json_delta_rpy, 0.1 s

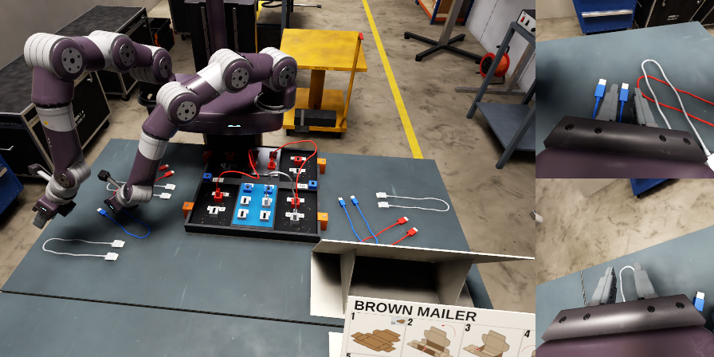R 445 -433 102, 8 -64 -76, -98 10 -19, 33. L 300 -316 30, -37 -68 -64, -88 48 -1, 26. Base. Camera 992 248 837, -72 -6 -69, -9 100 0

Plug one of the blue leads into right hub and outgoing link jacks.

{"left": {"position": {"x": -0.2, "y": 0.3, "z": -1.5}}}
